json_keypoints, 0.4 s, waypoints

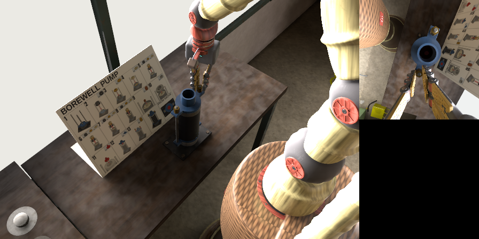R 426 -169 267, 0 0 -100, 97 23 0, 16. Base. Camera 82 470 1060, 33 -49 -81, -84 -55 -1
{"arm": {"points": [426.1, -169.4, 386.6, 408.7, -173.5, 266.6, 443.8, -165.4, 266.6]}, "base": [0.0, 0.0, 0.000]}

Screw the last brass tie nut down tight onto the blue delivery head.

{"arm": {"points": [426.9, -169.8, 385.1, 418.8, -163.6, 265.2, 434.2, -176.3, 265.1]}, "base": [0.2, 0.6, 0.000]}
